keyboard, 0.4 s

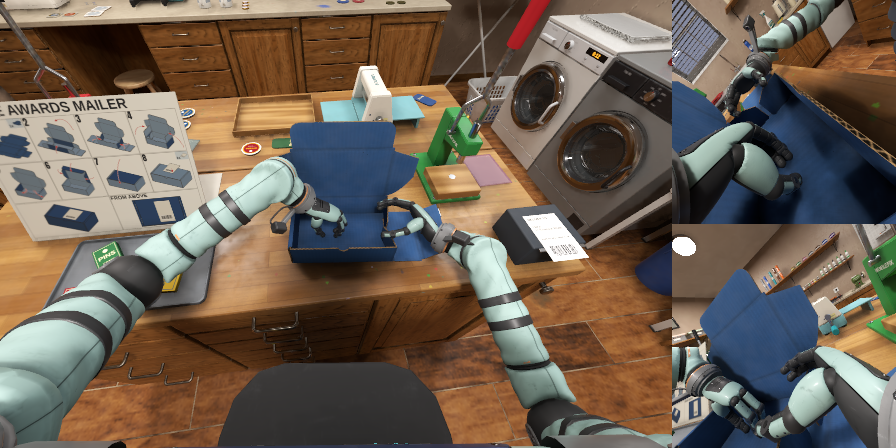R 107 453 350, -99 15 0, -1 -8 100, 62, tips 11 1 104, 17 76 105, 2 76 106. L -18 517 353, 0 100 0, -99 0 -10, 18, tips 13 -25 104, 18 -56 105, 4 -56 105. Base. Head -1 49. Camera 531, 0 80 59, 100 0 0

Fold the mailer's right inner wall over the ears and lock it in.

R> d34 r27 w1 i1 q3 l11 x1 thumb 2 2 0 middle 2 0 0 L> w1 z3 thumb 0 6 0 index 0 -2 2 middle 0 -2 0
